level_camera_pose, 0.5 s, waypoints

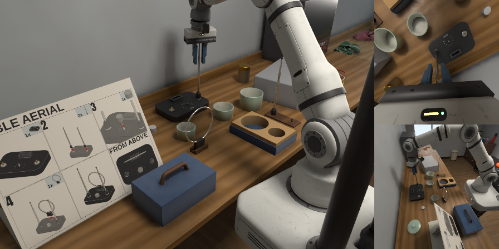R 46 458 1223, -1 100 0, -96 0 -26, 21. Camera 652, 0 52 85, 100 0 0
R511615556499600500404500474021

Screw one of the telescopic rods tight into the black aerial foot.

R512615556499600500405500470000
